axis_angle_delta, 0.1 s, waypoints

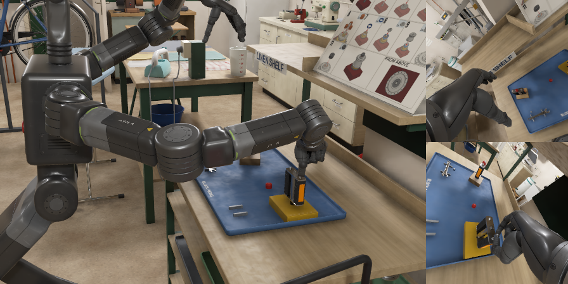R 598 -338 133, 3 7 -100, 49 87 8, 0, tips 17 35 106, 19 56 108, 7 45 63, -10 42 56, -22 42 51. L 498 47 425, 0 0 -100, -100 0 0, 96, tips 15 12 123, 21 -106 124, 4 -106 125, -13 -107 122, -28 -104 102. Base. Camera 82 -1329 638, 25 90 -36, 96 -27 1

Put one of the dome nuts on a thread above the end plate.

right position: 0.1 -0.1 -0.2; rotation: -0.14 -0.54 0.83 0.7; gripper: 0.0; thumb: 0.1 0.3 -0.2; index: 0.1 -0.3 -0.2; middle: 0.0 -0.1 0.1; ring: 0.0 0.0 0.0; little: 0.0 0.0 0.0
left position: -0.1 0.0 0.0; rotation: -0.65 -0.76 0.09 0.1
base: 0.0 0.0 0.0
